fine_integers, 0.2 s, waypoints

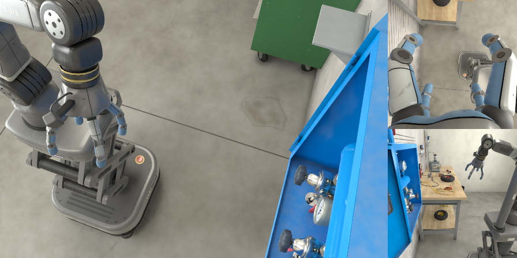R 164 314 1283, 42 6 -90, -58 -75 -32, 113, tips 0 -64 124, 63 0 124, 0 63 124, -63 0 124. Camera 341 578 1851, -42 -14 -90, -34 94 1
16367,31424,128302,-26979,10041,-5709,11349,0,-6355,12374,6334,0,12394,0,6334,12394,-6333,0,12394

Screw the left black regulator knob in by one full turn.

15509,33666,126986,-26045,11028,-4294,10010,0,-5655,12274,5334,0,12294,0,5334,12294,-5333,0,12294
